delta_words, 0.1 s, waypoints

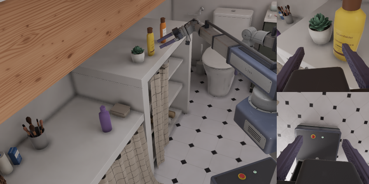R 553 832 1308, 0 100 0, 96 0 29, 80. L 80 688 1467, -91 39 -10, -11 0 99, 77. Camera 1733, -5 58 81, 100 8 0

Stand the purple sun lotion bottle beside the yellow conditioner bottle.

R left 1 near 1 L left 50 down 20 near 110 tipaway 1 ccw 14 tipright 7
